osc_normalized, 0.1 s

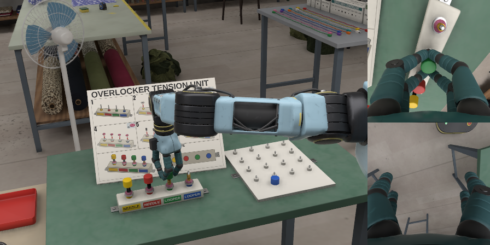R 361 -307 279, 0 0 -100, 0 100 0, 112, tips 19 -66 131, 19 66 131, -19 66 131, -19 -66 131. L 313 602 89, 0 0 -100, -82 -57 0, 0, tips 19 5 131, 19 -7 131, -19 -7 131, -19 5 131. Base. Camera -801 492 770, 90 5 -42, 3 -100 -5

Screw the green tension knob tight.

[0.000, 0.000, 0.000, 0.000, 0.000, 0.000, -1.00, 0.000, 0.000, 0.000, 0.000, 0.000, 0.000, 0.000, 0.000, 0.000, 0.000, 0.000, 0.000, 0.002, 0.001, 0.002, -0.001, 0.001, 0.342, 0.81, 0.000, 0.016, 0.003, 0.000, -0.019, 0.005, 0.000, -0.016, 0.003, 0.000, 0.020, 0.005, 0.000, 0.000, 0.000]
